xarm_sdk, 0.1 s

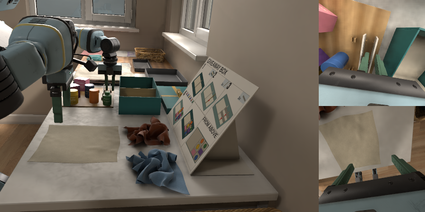R 402 -158 150, 0 0 -100, 0 -100 0, 110. L 514 404 41, 0 0 -100, 100 0 0, 18. Base. Camera 552 -887 444, 15 92 -35, 99 -14 7
right.set_servo_cartesian([402.0, -158.4, 149.8, -179.9, -0.1, 0.0])
right.set_gripper_position(850)
left.set_servo_cartesian([513.6, 404.0, 41.2, -179.8, -0.2, 90.2])
left.set_gripper_position(141)
base.move(0.0, 0.0, 0.0)

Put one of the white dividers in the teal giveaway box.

right.set_servo_cartesian([402.0, -158.2, 149.9, -179.9, -0.1, 0.0])
left.set_servo_cartesian([513.4, 404.8, 35.2, -179.9, 0.0, 90.4])
